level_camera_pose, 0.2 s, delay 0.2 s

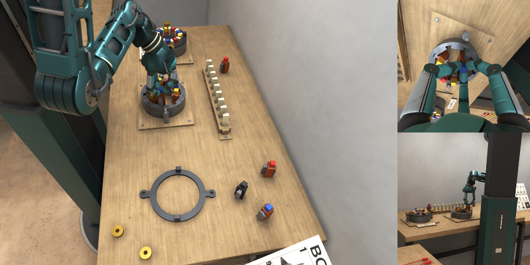R -97 549 607, -4 100 2, -100 -4 1, 10, tips 0 -13 150, 12 7 151, -12 7 151. Base. Camera 665, 4 78 62, 100 -5 0
R476637402496600502400496501010t500500500i500500500m500500500 B500500500

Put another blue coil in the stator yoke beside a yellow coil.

R476645402496600504400496501017t500522487i469485476m532483473
